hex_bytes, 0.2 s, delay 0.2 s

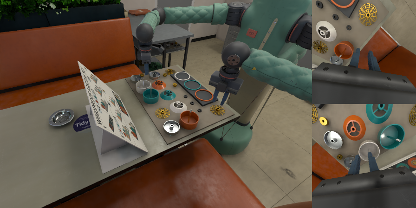R -50 469 791, 1 100 1, 9 0 -100, 24. L 275 445 508, 1 100 0, 79 0 -61, 24. Base. Camera 1351, 1 68 74, 100 -1 0

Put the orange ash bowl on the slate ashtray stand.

7C681E81F800800800C866EE6B0880806800838C7F800800800
